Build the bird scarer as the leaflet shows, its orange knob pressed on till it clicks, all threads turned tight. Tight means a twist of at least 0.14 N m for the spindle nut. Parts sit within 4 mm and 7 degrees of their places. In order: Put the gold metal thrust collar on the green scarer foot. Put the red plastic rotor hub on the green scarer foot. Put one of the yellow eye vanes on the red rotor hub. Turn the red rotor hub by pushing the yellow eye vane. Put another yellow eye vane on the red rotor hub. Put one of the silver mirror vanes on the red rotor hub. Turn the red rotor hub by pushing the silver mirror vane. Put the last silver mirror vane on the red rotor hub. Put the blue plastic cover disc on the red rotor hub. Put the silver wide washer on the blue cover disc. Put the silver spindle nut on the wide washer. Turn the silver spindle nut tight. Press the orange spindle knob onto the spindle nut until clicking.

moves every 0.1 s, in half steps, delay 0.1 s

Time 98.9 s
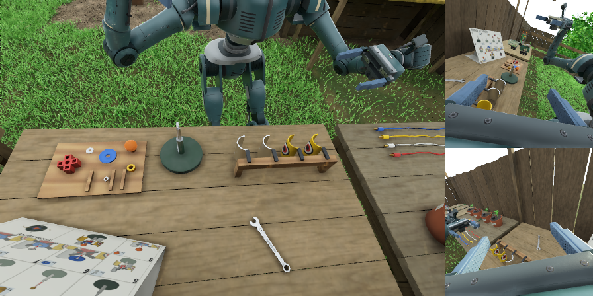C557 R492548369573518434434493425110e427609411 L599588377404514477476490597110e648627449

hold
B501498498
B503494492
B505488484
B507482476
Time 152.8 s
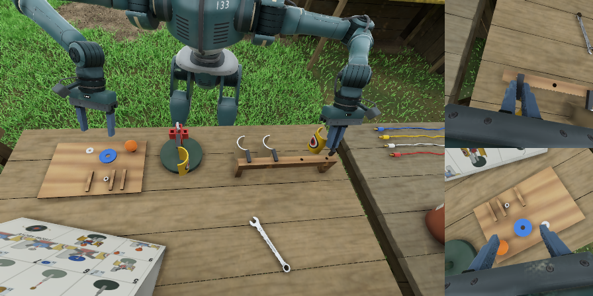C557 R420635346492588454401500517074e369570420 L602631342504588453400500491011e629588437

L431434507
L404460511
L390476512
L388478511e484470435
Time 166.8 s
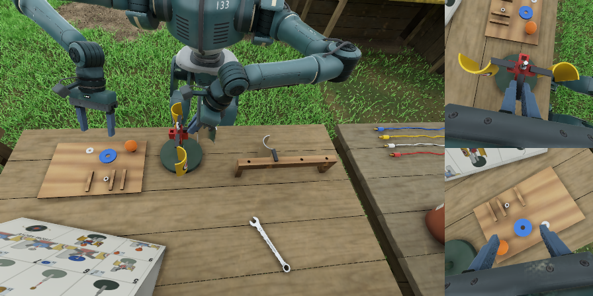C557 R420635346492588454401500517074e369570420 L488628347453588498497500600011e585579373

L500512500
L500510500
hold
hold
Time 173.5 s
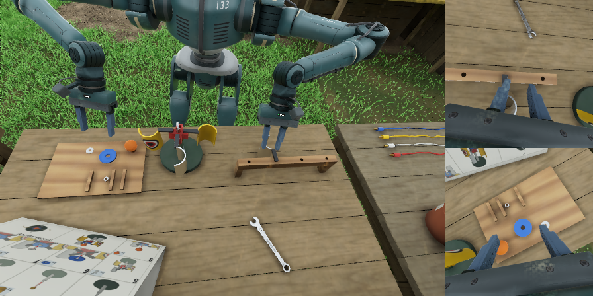C557 R420635346492588454401500517074e369570420 L552633337499588452400500503032e617578402

L523506503500486500500
L510502503
L504500502500498500500
L500500500
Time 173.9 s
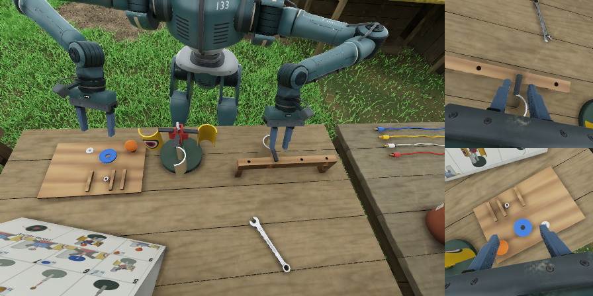C557 R420635346492588454401500517074e369570420 L558635338504588453400500491032e619579404

hold
hold
L499510497
L498522495
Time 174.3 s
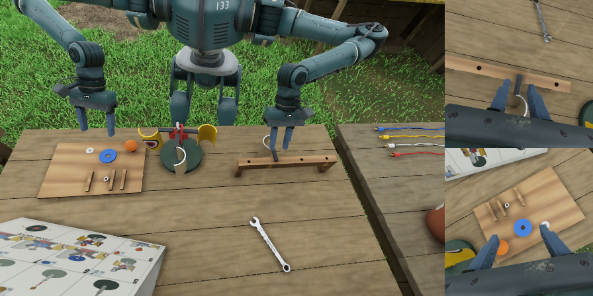C557 R420635346492588454401500517074e369570420 L558635338504588453400500491032e619579404

L498532495501502498500
L500536496
L502530496
L501522498
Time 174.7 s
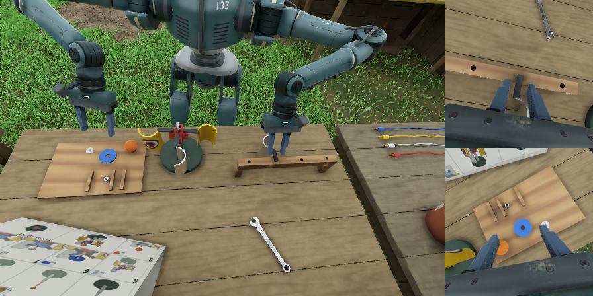C557 R420635346492588454401500517074e369570420 L557642337505588453400501492032e618581403

L500512500
hold
hold
L500500500500500500468
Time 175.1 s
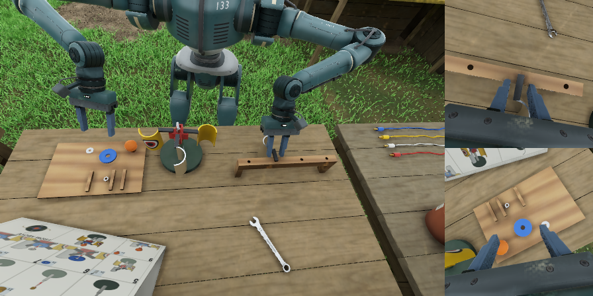C557 R420635346492588454401500517074e369570420 L557644337505588453400501491032e618582402

hold
hold
hold
hold
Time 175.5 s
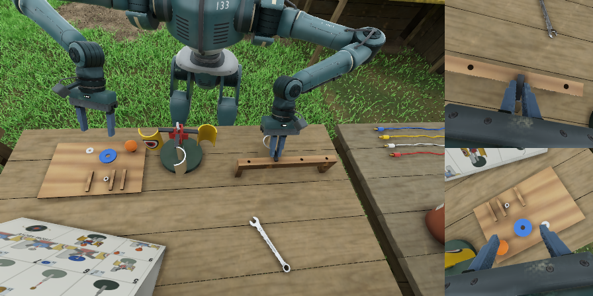C557 R420635346492588454401500517074e369570420 L558644337505588453400501491012e618582402

hold
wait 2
L499486502
L499470502
L489458508
